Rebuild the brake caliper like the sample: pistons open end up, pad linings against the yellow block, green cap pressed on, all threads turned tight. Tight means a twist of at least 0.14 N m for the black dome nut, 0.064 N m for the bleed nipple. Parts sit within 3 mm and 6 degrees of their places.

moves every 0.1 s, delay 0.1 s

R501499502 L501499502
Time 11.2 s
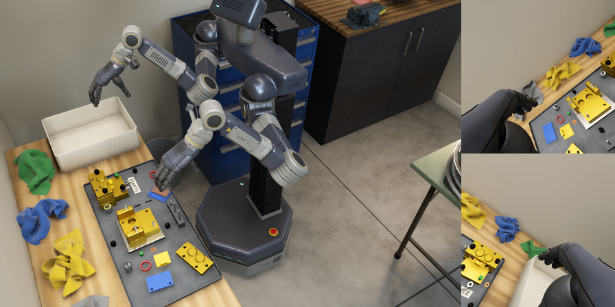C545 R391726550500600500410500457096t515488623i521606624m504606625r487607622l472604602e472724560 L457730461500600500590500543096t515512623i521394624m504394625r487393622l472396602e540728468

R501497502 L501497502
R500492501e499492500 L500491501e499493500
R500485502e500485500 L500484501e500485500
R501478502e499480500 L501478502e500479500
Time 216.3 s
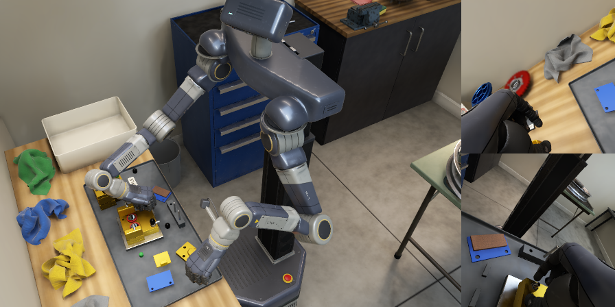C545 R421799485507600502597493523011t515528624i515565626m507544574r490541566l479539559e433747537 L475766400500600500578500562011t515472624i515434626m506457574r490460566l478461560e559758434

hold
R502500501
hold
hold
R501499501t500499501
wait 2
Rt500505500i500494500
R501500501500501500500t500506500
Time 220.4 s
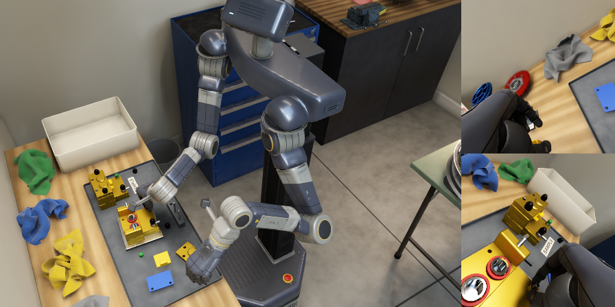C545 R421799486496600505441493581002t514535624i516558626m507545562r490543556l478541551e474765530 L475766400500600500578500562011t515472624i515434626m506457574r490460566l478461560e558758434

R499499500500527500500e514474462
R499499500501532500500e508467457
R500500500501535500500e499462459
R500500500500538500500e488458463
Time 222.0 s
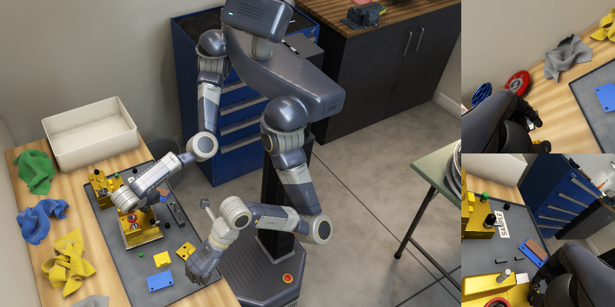C545 R421799485502600507524493597005t514533624i516560626m507545562r490543556l478541551e474739503 L475766400500600500578500562011t515472624i515434626m506457574r490460566l478461560e558758434

R502497501500458500500t501496500r500498504l501498503
R502498501500450500500m500499507r500499504l500498505e539532529
R502499501501447500500m500497506r500499507l500499503
R501500501501446500500m499499507l500500502
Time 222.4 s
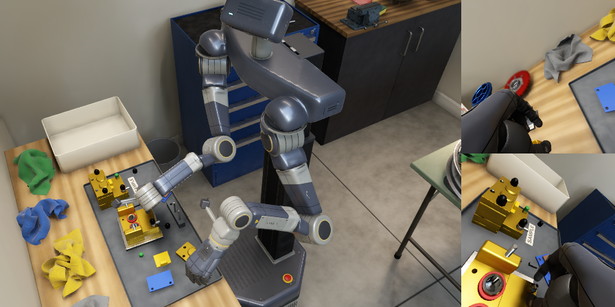C545 R421798485498600506464494593012t514528624i515565625m507545565r490541559l479540554e490751511 L475766400500600500578500562011t515472624i515434626m506457574r490460566l478461560e558758434

R500500501500446500500m499501504r500499505l501500502
R500499502500447500500m499501504r500500502
R501499502500447500500i500499500r500500502
R501499502500447500500m500500502l500500502
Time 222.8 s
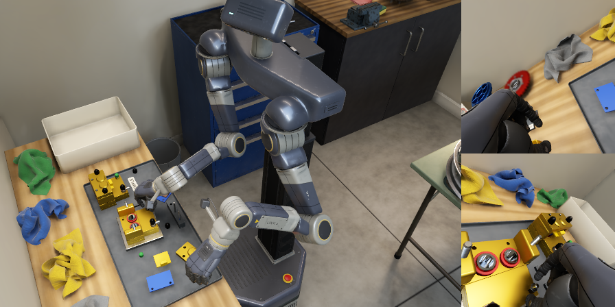C545 R421798485494600503407493536012t514528624i515566625m506544572r490540565l479539557e497767536 L475766400500600500578500562011t515472624i515434626m506457574r490460566l478461560e558758434

R500499502500447500500
R500499502500448500500m500500501l500500502
R500500503500452500500
R499501503500456499500
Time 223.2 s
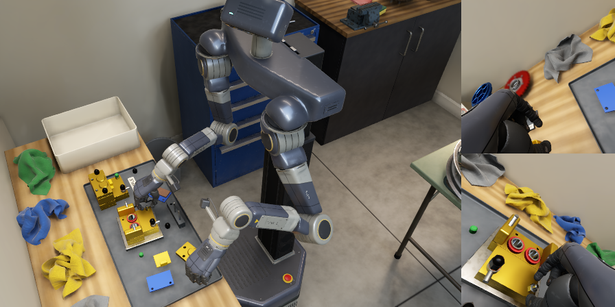C545 R422798485494600498410493457012t514528624i515566625m506544574r490540566l478539559e490774560 L475766400500600500578500562011t515472624i515434626m506457574r490460566l478461560e558758434

R499501503500458499500
R499500502499458499500e496499480
R499500501500457499500
R498500501500455500500
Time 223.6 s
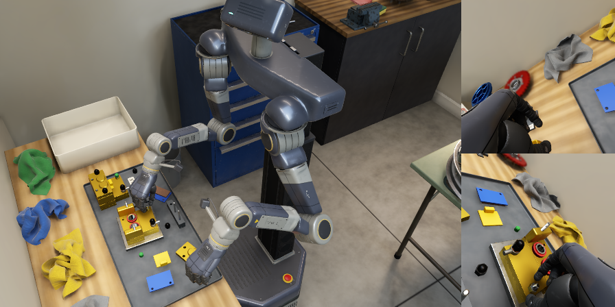C545 R422798486497600495456494410012t514528624i515566625m506543574r490540566l479539559e488774560 L475766400500600500578500562011t515472624i515434626m506457574r490460566l478461560e558758434

R500500500499452500500
R500499500499449500500
R499499500500447500500
R499499501500446500500
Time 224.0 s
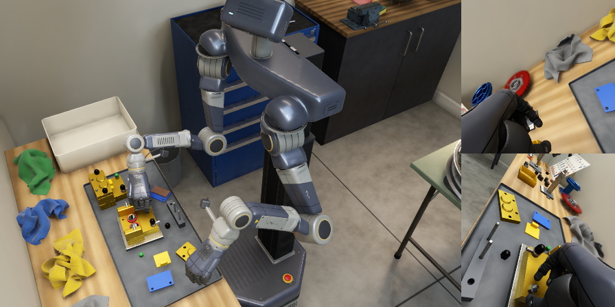C545 R422798485502600493527493404012t514528624i515566625m506543574r490540566l479539559e477769540 L475766400500600500578500562011t515472624i515434626m506457574r490460566l478461560e558758434

R500499501500447500500
R500498501500459500500e461486498
R500499501500474500500e466494515
R501501502500481500500e471495518
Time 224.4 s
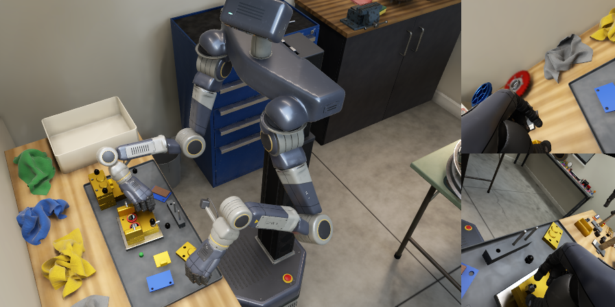C545 R421797485506600496585493448012t514528624i515566625m506543574r490540566l479539559e458761532 L475766400500600500578500562011t515472624i515434626m506457574r490460566l478461560e559758434

R502500501500482500500e473493514
R501500501500483500500e475490509
R501501501500482500500e477487506
R501501500499476500500e472481502
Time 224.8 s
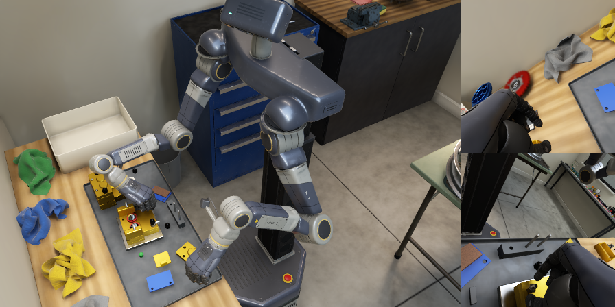C545 R421798485507600499596493474012t514528624i515566625m506543574r490540566l479539559e446758539 L475766400500600500578500562011t515472624i515434626m506457574r490460566l478461560e559758434

R501501500499468500500e468473497
R501501501500468500500e473472492
R501502502501475500500e482477490
R501501501500484500500
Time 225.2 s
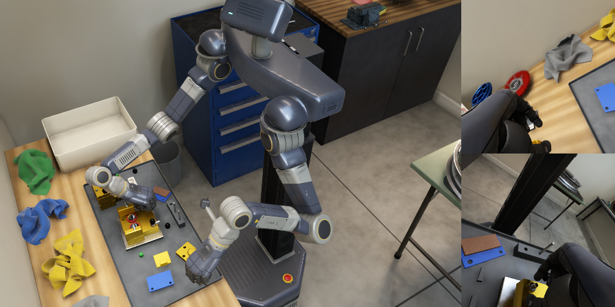C545 R421798485507600501598493517012t514528624i515566625m506543574r490540566l479539559e434748538 L475766400500600500578500562011t515472624i515434626m506457574r490460566l478461560e559758434

hold
R501500501500499500500
hold
hold
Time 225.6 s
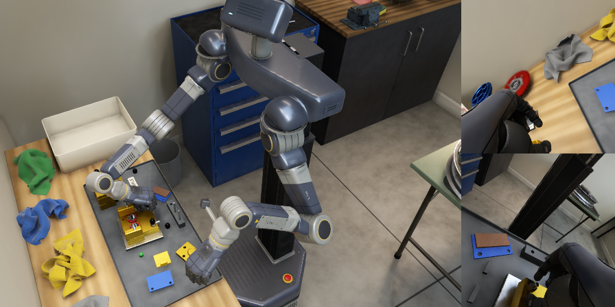C545 R421799485507600502595493531011t515528624i515566625m506543574r490540566l479539559e432745536 L475766400500600500578500562011t515472624i515434626m506457574r490460566l478461560e558758434

Rt500504500i500496500
R501500502500501500500
R501500502500502500500t500504500i500495500
R501500501500502500500t500504500i500495500
R500500501500505500500t500504500i500495500
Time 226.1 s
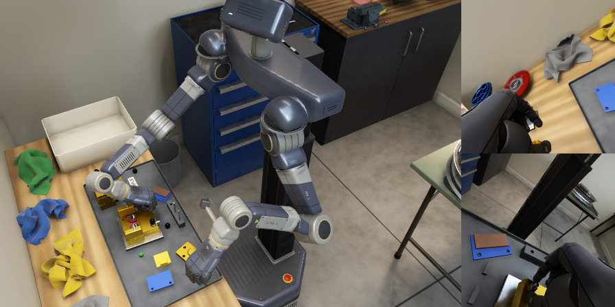C545 R421799485506600502595493529006t515532624i515561625m506543574r490540566l479539559e432745536 L475766400500600500578500562011t515472624i515434626m506457574r490460566l478461560e559758434

R500500502499509500500t500504500i501495500
R501500502499517500500t500504500i500499500
R501500502500526500500t501503499i501494498r500500499
R500501502500538500500t502509497i501490496m500500497r500500497l500500498e510522529
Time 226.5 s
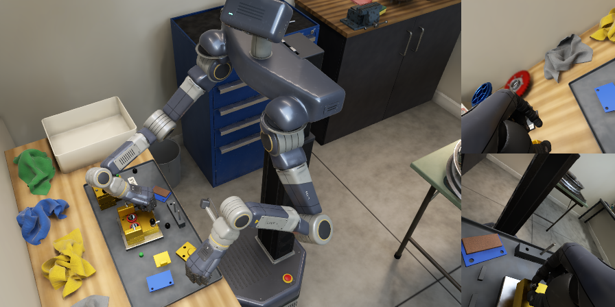C545 R421799485507600501599493509003t514534625i516559626m506543574r490540566l479539559e433748540 L475766400500600500578500562011t515472624i515434626m506457574r490460566l478461560e559758434

R500501502500549500500t503513496i502486495l501500497
R500500503499554500500m500500497r500500497
R501500503499555499500m500500497r500500497l501501497
R501500503500555499500t504512496m500500497r500500497
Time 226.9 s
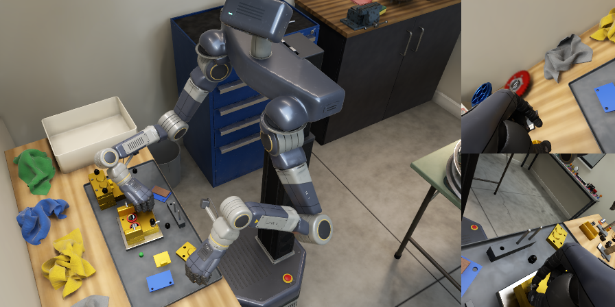C545 R421799485505600496579493440001t513535624i516558625m506544571r490540563l479539557e443761554 L475766400500600500578500562011t515472624i515434626m506457574r490460566l478461560e559758434

R502500502500555500500m500500497r500500497l500500498
R502500502500555500500m500500497r500500497l500500498
R502500502500554500500
R503500502500552501500t505512496m500500497r500501497l500501498
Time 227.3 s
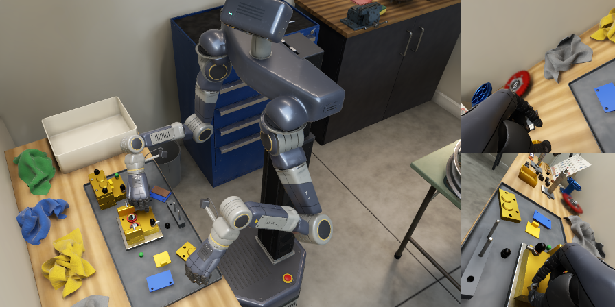C545 R421799485501600494508493400001t513535624i516558626m506544568r490540559l479540554e466772563 L475766400500600500578500562011t515472624i515434626m506457574r490460566l478461560e558758434

R503500502500549501500
R503500501500545500500m500500497l500501498
R503500500500543500500
R504500500500542500500m500501498r500501499l500501499
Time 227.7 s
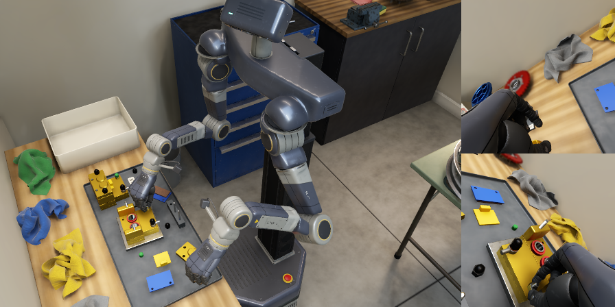C545 R421799486497600495439494421001t514535624i516558626m506544565r490541557l478541552e483774567 L475766400500600500578500562011t515472624i515434626m506457574r490460566l478461560e558758434

R504500500500542501500
R503500499500543501500
R503500499500547500500t504511497m500500499r499501499
R502500498501551500500
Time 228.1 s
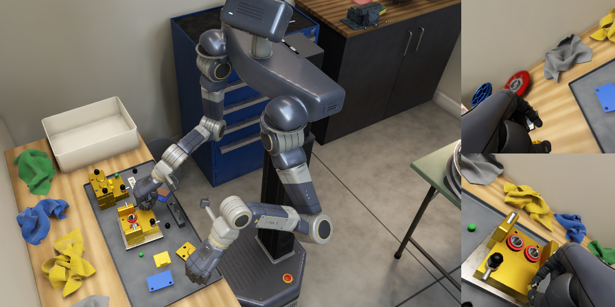C545 R421799486494600498403494475002t514536624i516559626m506545563r490542556l478542551e479774566 L475766401500600500578500562011t515472624i515434626m506457574r490460566l478461560e558758434

R502500498501554500500
R501500498501555500500
R501500499501545501500
R500499499500529501500e502490468
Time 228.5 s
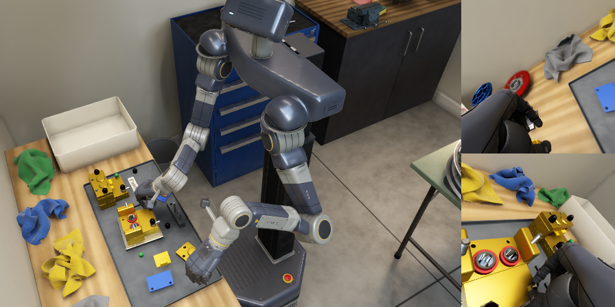C545 R421799486494600503415493553001t513535624i516558626m506545563r490543556l478542551e464769547 L475766400500600500578500562011t515472624i515434626m506457574r490460566l478461560e558758434

R500499499500519500500e519495473
R500499499500516500500t507512496r500501500e525495473
R500499499500516500500e523493474
R500500499501516500500e519490475
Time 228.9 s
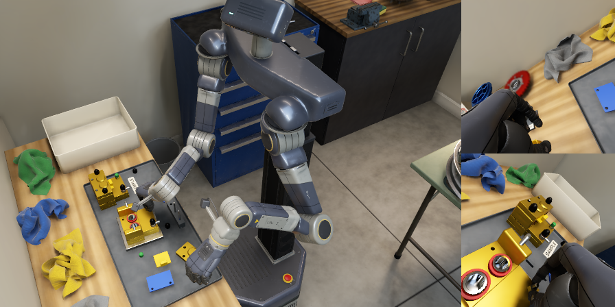C545 R421799486496600505435494576002t513535624i516558626m506545563r490543556l478542551e470766535 L475766400500600500578500562011t515472624i515434626m506457574r490460566l478461560e558758434

R500500499501516500500e516488475
R499499500500522500500e516481468
R499500500500529501500e514473460
R499500500500533501500e507466458
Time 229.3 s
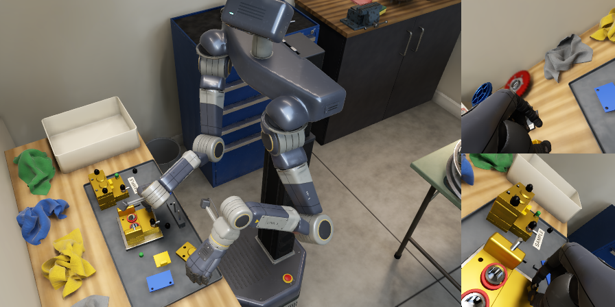C545 R421799486498600506462494592002t513535624i516557625m506545563r490543556l478542551e477761523 L475766400500600500578500562011t515472624i515434626m506457574r490460566l478461560e558758434

R499500500500536500500e496461460
R499501500500540500500e484457463
R499500500500536500500e479462473
R499500500500526500500
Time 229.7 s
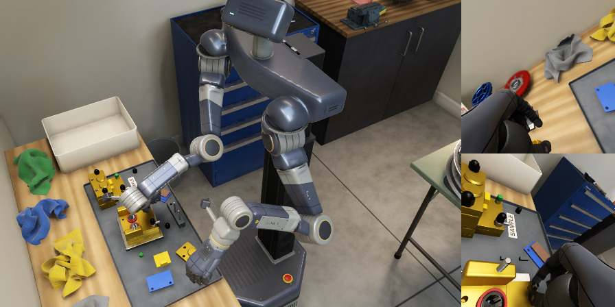C545 R422799485501600506518493598001t513535624i516558626m506545563r490543556l478542551e476745506 L475766400500600500578500562011t515472624i515434626m506457574r490460566l478461560e558758434

R500500500500516500500t508512497e486485493
R500500501
hold
hold
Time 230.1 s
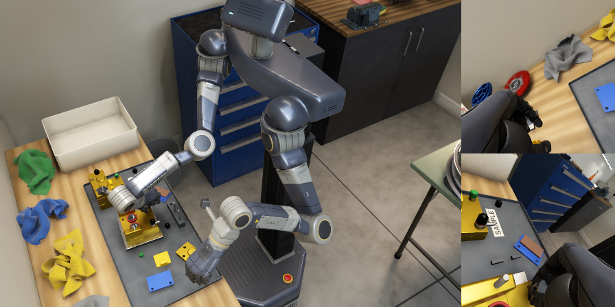C545 R422799485503600506537493593001t514535624i516558626m506545563r490543556l478542551e471737502 L475766400500600500578500562011t515472624i515434626m506457574r490460566l478461560e558758434

Ri502488496
R499500501500498500500t503505498i501494498
R499499501501495500500t499500500i500501500
R500498501501491500500t500498500i500501500
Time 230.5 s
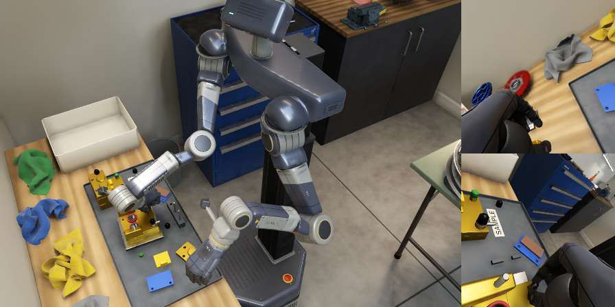C545 R422799485502600506535493593002t514535624i516558626m506545563r490543556l478542551e471738502 L475766400500600500578500562011t515472624i515434626m506457574r490460566l478461560e558758434

R500497501500485500500t500497500i500503500
R501497501500477500500t501496500i500503500
R503497501500468500500t500495500i499506500m500499503r500498502l500499502
R503498501500458500500t501496500m500500504r500498504l500499503e537526518
